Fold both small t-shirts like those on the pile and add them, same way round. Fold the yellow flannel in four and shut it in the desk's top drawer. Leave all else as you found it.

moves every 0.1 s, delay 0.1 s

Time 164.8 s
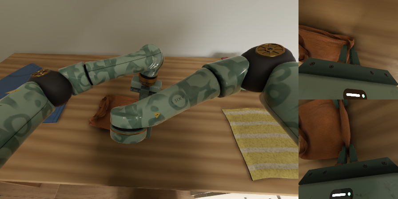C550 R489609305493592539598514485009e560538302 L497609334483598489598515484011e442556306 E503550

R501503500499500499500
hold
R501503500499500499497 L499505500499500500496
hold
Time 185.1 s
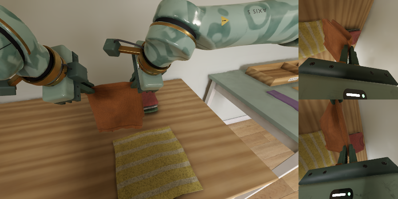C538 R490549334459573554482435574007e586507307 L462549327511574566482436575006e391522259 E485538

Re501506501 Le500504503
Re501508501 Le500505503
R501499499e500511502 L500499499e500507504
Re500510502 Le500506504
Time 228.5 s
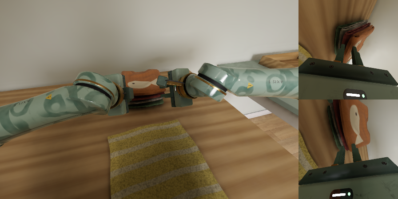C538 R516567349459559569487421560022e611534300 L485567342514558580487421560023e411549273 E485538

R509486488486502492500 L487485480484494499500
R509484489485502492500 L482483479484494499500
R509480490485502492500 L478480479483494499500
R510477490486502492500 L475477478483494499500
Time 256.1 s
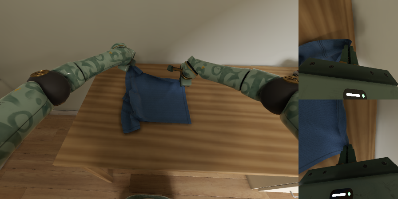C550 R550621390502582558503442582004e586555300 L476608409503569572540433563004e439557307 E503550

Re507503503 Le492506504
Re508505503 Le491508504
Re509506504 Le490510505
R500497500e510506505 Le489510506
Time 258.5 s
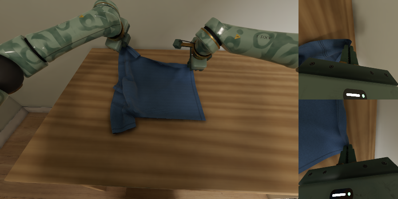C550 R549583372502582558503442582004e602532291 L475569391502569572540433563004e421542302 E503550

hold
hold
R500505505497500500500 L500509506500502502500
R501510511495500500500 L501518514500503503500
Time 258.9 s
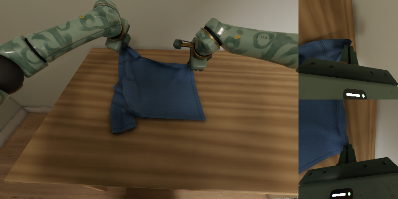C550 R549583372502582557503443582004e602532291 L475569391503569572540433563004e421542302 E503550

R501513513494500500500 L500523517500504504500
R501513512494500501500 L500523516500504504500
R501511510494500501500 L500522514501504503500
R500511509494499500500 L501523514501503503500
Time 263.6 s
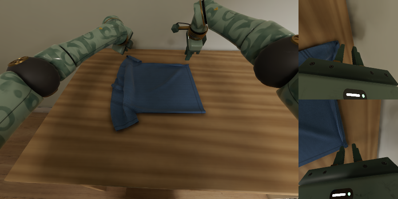C550 R550582390501594535503465594024e568533301 L474581410503567574545433559024e438547305 E503550

hold
hold
R500496487498500500508 L496494490496495496510
R499493474496500500500 L492490481493489492500e484493499
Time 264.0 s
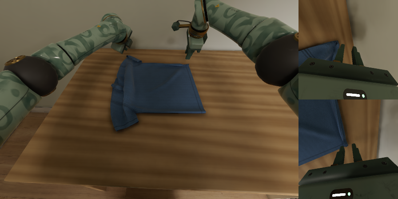C550 R550582389501594534503466594028e568532300 L474581409502568573544433560024e437546305 E503550

R500493469495500500500 L489489478492486491500
R500494469495500501500 L488490477491486491500
R500495470495500501500 L489491478491486491500
R500496470495500500500 L489491478491486491500
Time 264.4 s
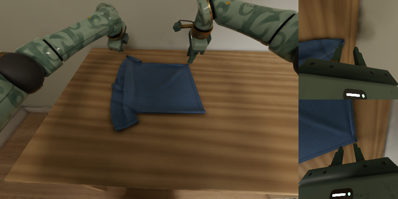C550 R549579377501596528503472596032e583528298 L470577400498576565521437574034e431544304 E503550

R499496470495500500500 L490492478491486491500
R499497471495500500500 L490493479491486491500
R500497472494501500500 L492494479491485491500
R500497473494501501500 L492494479491485491500
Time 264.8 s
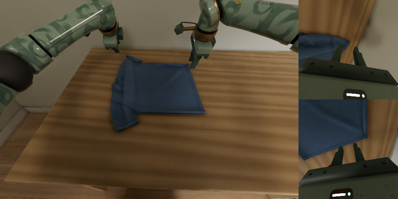C550 R549578365501598521503478598032e592525295 L466573391497583555497445583034e426542303 E503550

R499498473495500501500 L493494479491486491500
R499498473495500500500 L493495480491486491500
R499498474495500500500 L495496480491486491500
R499499475495500500500 L496497480491486491500
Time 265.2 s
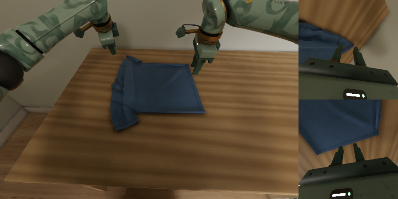C550 R549577354501599514504486599032e597523292 L463571383498590544472457586034e422540302 E503550

R500499475495500500500 L497498480491485491500
R499499476496500500500 L498499480492485492500
R499500477497500500500 L498500481493484495500
R499501477 L498500481493483497500
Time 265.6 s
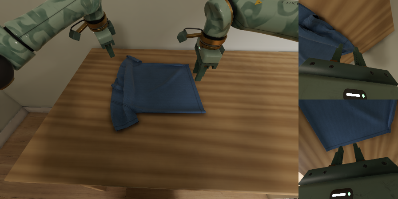C550 R549577344501600509504491600032e602522290 L462571375501594533449472581034e418538301 E503550

R500502477498500500500e511506495 L499500482493483497500
R500503477498500500500e510506495 L499500482493483497500
R499504478498500500500 L499501482493483497500
R499504478498500501500 L499500482494482497500
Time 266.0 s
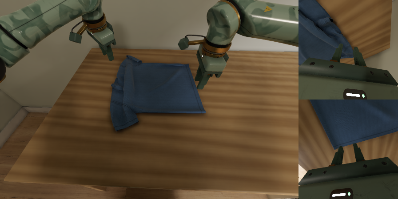C550 R548578334501600506504494600032e606524287 L461571367498597524429482568034e416536300 E503550

R499506479498500501500 L499501482494482498500
R500507479498500500500 L500501483493483498500
R500507479498500500500 L499502483493483497500
R499507480498500500500 L499502483494483497500
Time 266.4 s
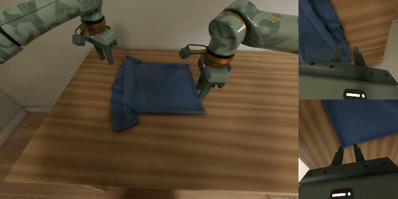C550 R548581325500600504504496600032e610525285 L461572360497599514413490548034e415532300 E503550

R499508480498500500500 L499503483494482497500
R499509480498500500500 L500504483493482497500
R500509481498500500500 L500504484493483497500
R500509483498500500500 L499504485494484497500
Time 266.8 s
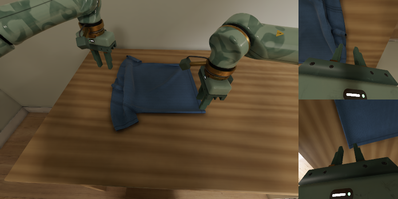C550 R548585317500600501504499600032e613527284 L461573353499600505403498524034e412530298 E503550

R500506489 L499503490497490498500
L500500496499497500500
L500499500
R500499500
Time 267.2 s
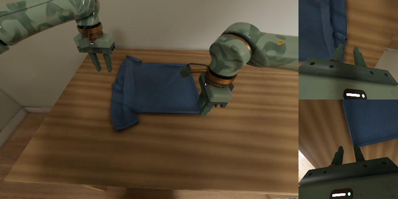C550 R548587313500600500504500600032e614529283 L461574350500600501401500512034e410529298 E503550

R500499501 L501502501
R502502507500499500500 L506513510500498500500
R505505513500498500500 L512524519500497500500
R505507515500497500500 L515529521500496500500
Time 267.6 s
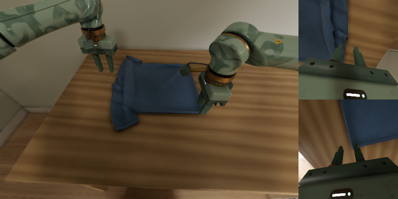C550 R549588316500600500503500600032e614529283 L463578353500600500401500511034e412531299 E503550

R504508513500497500500 L512527518501496500500
R502509508500498500500 L507524511501496500500
R501510504500498500500 L504523506501497499500
R500512501 L502521502
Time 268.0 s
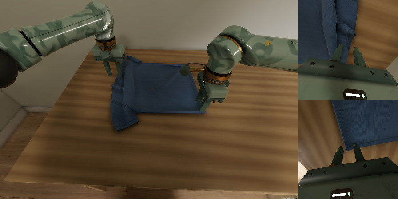C550 R550592320500600499499501600032e613531284 L467590359500600500400500505034e421537302 E503550

R500513500 L501517500
R500512499 L500513500
R500510500 L500511500
R500508500 L500508499
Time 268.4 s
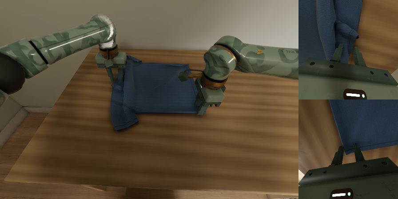C550 R550597321500600499498501600032e613534284 L467597360501600500400501504034e422542302 E503550

R500506499 L500505499
R500503499
L500501500
hold
hold
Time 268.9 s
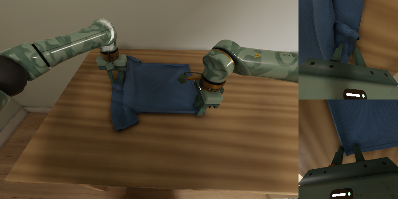C550 R550599321500600500498500600032e613535285 L467599360501600500400501504034e422543302 E503550

R500502499500500500491 L500501500500499501491
hold
R500502499499500500491 L499501500500500500491
hold
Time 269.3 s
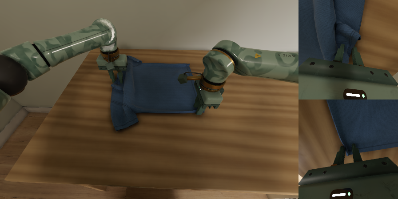C550 R550599321500600501498499600015e613535285 L467599360501600500400501504016e422543302 E503550

R500502499499500500494 L499501499500500500493
hold
R501502498499500500497 L500501500500500501497
hold
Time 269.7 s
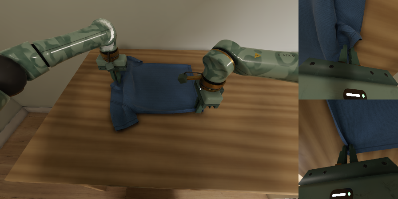C550 R550599321500600500498500600009e613535285 L467599360501600501400501504009e421543302 E503550

R500502499500500500497 L500501500500500500497
hold
hold
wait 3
R501499499 L497495499
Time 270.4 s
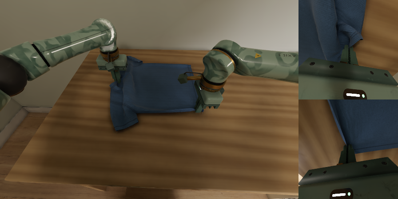C550 R550599321500600500498500600002e613535284 L467599360501600501400501504003e422543302 E503550

R501497499 L494488498
R501495498 L492486497
R500494498 L492488496
L491493496500500498500
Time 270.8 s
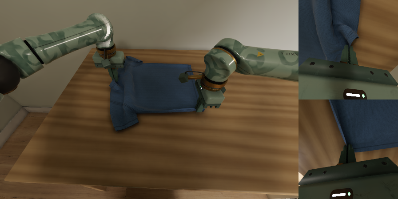C550 R551597320500600500498500600002e613534284 L465595359501600501400501504003e419541302 E503550

R500498499 L490497496499500496500
L489500496499500495500
R500498499 L489500496500500494500
L488499496500500494500
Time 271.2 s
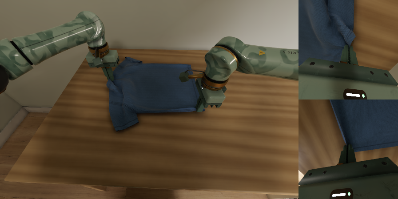C550 R551597320500600500498500600002e613534284 L460594358507600500400507504003e414541299 E503550

R500499498 L486499496499500494500
L485500495499500494500
R501499499 L486500495500500494500
L491499497
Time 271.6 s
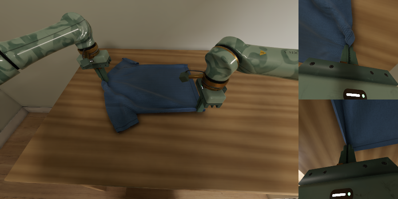C550 R551597320500600500498500600002e614534284 L454594356516599500401516504003e406543296 E503550

hold
hold
hold
hold
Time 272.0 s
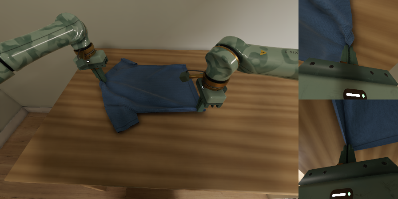C550 R551596320500600500498500600002e614534284 L453594356517598500402517504003e404544294 E503550

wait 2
L500501499500500500530
L500502499
L500503499
L500502500
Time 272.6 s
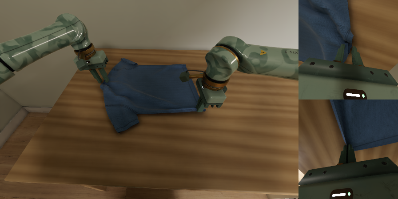C550 R551596320500600500498500600002e614534284 L453595356517598500402517504033e404544294 E503550

L500501500
hold
hold
hold
L489499499
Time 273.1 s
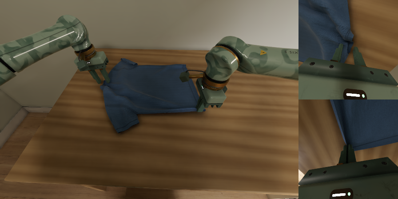C550 R551596320500600500498500600002e614534284 L453595356517598500402517504033e404544294 E503550

L479498500
L481495499501503500500
L491491495501507502500
L499483487501511504500
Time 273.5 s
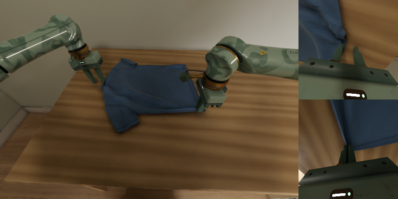C550 R551596320500600500498500600002e614534284 L447595356518598500402518506033e401544292 E503550

L503476480502514505500
L505477475502515505500
L506483472501515504500
L510491471501516503500
